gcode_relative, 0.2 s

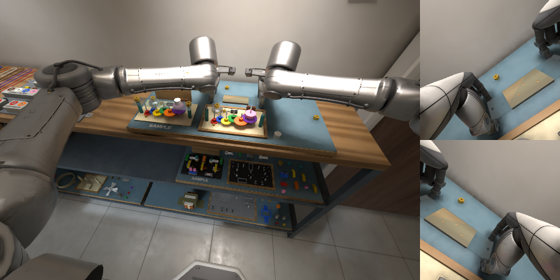R 747 -90 897, 2 0 -100, 100 0 2, 27, tips 13 19 134, 16 78 135, 7 47 73, -11 44 64. L 747 97 897, 2 0 -100, -100 1 -2, 27, tips 13 -19 134, 16 -78 136, 7 -47 73, -11 -44 64. Base. Camera 135 13 1296, 67 11 -74, 16 -99 0

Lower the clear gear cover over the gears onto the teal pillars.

T1 G91 G1 X-0.2 Y-0.2 Z4.3 A0.0 B0.0 C0.0 S12.5
T1 M100 (middle) 0.0 0.0 -1.9
T1 M100 (ring) 0.0 0.6 -2.0
T2 G91 G1 X-1.3 Y-0.3 Z4.5 A0.0 B0.0 C0.0 S12.6
T2 M100 (middle) 0.0 0.0 -1.9
T2 M100 (ring) 0.0 -0.1 -1.0
